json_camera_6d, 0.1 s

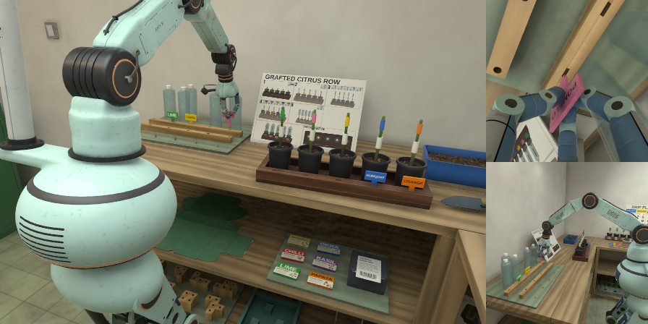R -58 -198 1409, 6 83 56, 36 -54 76, 0, tips 0 -11 146, 6 4 145, -5 4 145. Base. Camera 474, 2 -92 -39
{"arm": {"position": [-0.058, -0.198, 1.409], "rotation": [-0.932, -0.159, 0.326, 0.358, -0.542, 0.760], "gripper": 0.000, "thumb": [0.000, -0.011, 0.146], "index": [0.006, 0.004, 0.145], "middle": [-0.005, 0.004, 0.145]}, "base": [0.000, 0.000, 0.000]}

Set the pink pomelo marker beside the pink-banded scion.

{"arm": {"position": [-0.058, -0.204, 1.404], "rotation": [-0.932, -0.159, 0.326, 0.358, -0.542, 0.760], "gripper": 0.012, "thumb": [0.000, 0.007, 0.136], "index": [-0.015, -0.008, 0.129], "middle": [0.016, -0.010, 0.129]}, "base": [0.000, 0.000, 0.000]}
